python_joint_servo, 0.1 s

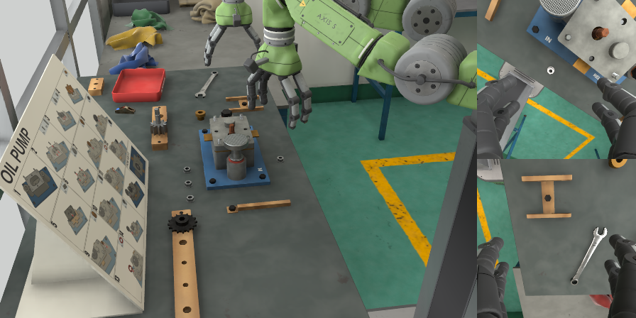R joints 33 -13 94 30 123 144 90, 444 -432 111, 0 0 -100, 100 1 0, 126, tips 18 -74 147, 18 74 146, -18 74 147, -18 -75 147. L joints -43 -13 91 37 64 -152 -128, 393 -92 121, -1 0 -100, 58 -82 0, 100, tips 19 58 147, 18 -58 147, -18 -58 147, -18 58 147. Torso joints 819. Base. Camera 584 834 606, -10 -84 -54, -99 12 -2
right.servo_j([0.571, -0.228, 1.633, 0.527, 2.150, 2.507, 1.571])
right.gripper.move(0.126)
right.move_thumb(0.018, -0.074, 0.147)
right.move_index(0.018, 0.074, 0.146)
right.move_middle(-0.018, 0.074, 0.147)
right.move_ring(-0.018, -0.075, 0.147)
left.servo_j([-0.743, -0.234, 1.588, 0.640, 1.114, -2.654, -2.241])
left.gripper.move(0.100)
left.move_thumb(0.019, 0.058, 0.147)
left.move_index(0.018, -0.058, 0.147)
left.move_middle(-0.018, -0.058, 0.147)
left.move_ring(-0.018, 0.058, 0.147)
torso.move(0.819)
base.move(0.000, 0.000, 0.000)

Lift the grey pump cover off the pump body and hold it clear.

right.servo_j([0.571, -0.228, 1.633, 0.526, 2.150, 2.507, 1.571])
right.move_thumb(0.018, -0.074, 0.146)
right.move_index(0.018, 0.074, 0.147)
right.move_ring(-0.018, -0.074, 0.147)
left.servo_j([-0.704, -0.057, 1.518, 0.495, 1.028, -2.556, -1.992])
left.gripper.move(0.102)
left.move_thumb(0.019, 0.059, 0.147)
left.move_index(0.018, -0.059, 0.147)
left.move_middle(-0.018, -0.059, 0.147)
left.move_ring(-0.018, 0.059, 0.147)
